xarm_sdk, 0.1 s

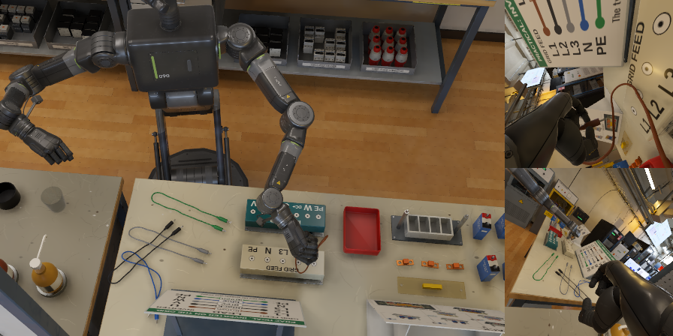R 360 -355 252, 25 34 -91, 52 74 42, 10, tips 17 29 106, 17 65 108, 7 43 74, -10 40 66, -21 39 60. L 698 407 146, 20 87 -45, -98 20 -4, 1, tips 18 -35 106, 18 -57 108, 6 -45 62, -10 -43 56, -22 -42 51. Base. Camera 1349 124 1716, -53 6 -85, 9 100 1
right.set_servo_cartesian([360.4, -355.0, 251.5, 155.0, 0.2, 144.7])
right.set_gripper_position(93)
right.move_thumb(17.1, 28.8, 106.2)
right.move_index(17.4, 65.3, 107.8)
right.move_middle(6.6, 43.3, 73.9)
right.move_ring(-9.5, 40.0, 65.8)
right.move_little(-21.1, 38.8, 59.5)
left.set_servo_cartesian([697.5, 407.0, 145.7, -174.5, 63.2, -96.8])
left.set_gripper_position(13)
left.move_thumb(18.3, -34.6, 105.8)
left.move_index(18.5, -56.8, 107.7)
left.move_middle(6.2, -45.4, 62.4)
left.move_ring(-10.0, -42.9, 55.7)
left.move_little(-21.9, -42.0, 50.7)
base.move(0.0, 0.0, 0.0)

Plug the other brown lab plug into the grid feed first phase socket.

right.set_servo_cartesian([360.5, -355.1, 251.4, 154.9, 0.2, 144.7])
right.set_gripper_position(92)
right.move_index(17.2, 65.1, 107.7)
right.move_middle(6.6, 43.3, 74.1)
right.move_ring(-9.6, 40.2, 65.4)
right.move_little(-21.3, 39.3, 59.1)
left.set_servo_cartesian([697.9, 410.3, 124.8, -174.7, 64.4, -97.3])
left.set_gripper_position(0)
left.move_thumb(18.4, -40.9, 102.6)
left.move_index(19.5, -50.4, 103.4)
left.move_middle(6.3, -44.6, 63.0)
left.move_ring(-10.3, -42.3, 55.9)
left.move_little(-21.5, -42.0, 50.6)
